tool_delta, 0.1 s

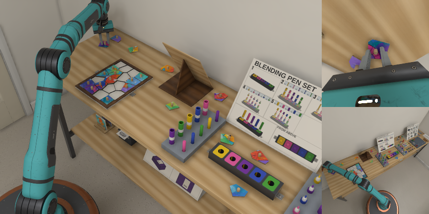R -326 1069 1647, 0 100 0, -97 0 -25, 27. Base. Camera 1092, 0 69 72, 100 1 0

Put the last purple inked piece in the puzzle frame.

R500500500500500500473 B500500500
